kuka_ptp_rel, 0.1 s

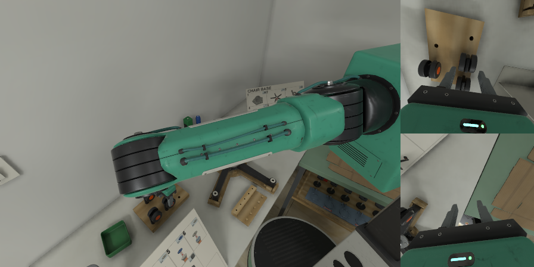R joints 73 47 -107 115 -115 69 101, 452 -207 167, 0 0 -100, -45 -89 0, 47. L joints 61 92 -111 95 81 -43 -50, 305 663 108, -4 6 -100, -85 -53 0, 55. Torso joints 807. Base. Camera -168 610 852, 74 -19 -65, -30 -95 -5

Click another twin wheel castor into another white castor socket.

L: PTP_REL {A1 -1.06, A2 -1.46, A3 -0.56, A4 -1.29, A5 0.08, A6 1.63, A7 0.50}
